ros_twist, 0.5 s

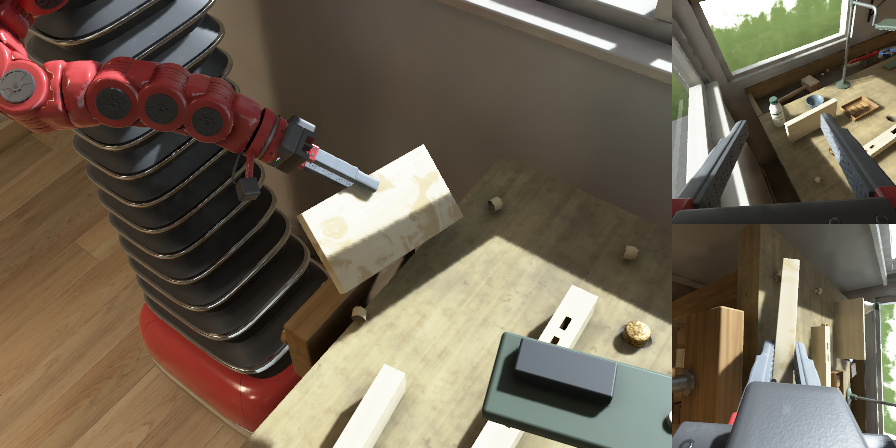R 479 -68 118, 72 42 -55, 63 -7 77, 20. L 728 210 412, 86 -35 -38, -40 -91 -8, 80. Camera 924 -590 846, -45 46 -76, 77 63 -8

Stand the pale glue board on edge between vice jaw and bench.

right_twist: {linear: {x: 0.030, y: -0.047, z: 0.047}, angular: {x: 0.15, y: 0.72, z: 0.16}}
right_gripper: {position: 0.000}
left_twist: {linear: {x: 0.001, y: 0.000, z: 0.000}, angular: {x: 0.00, y: 0.00, z: 0.00}}
left_gripper: {position: 0.080}
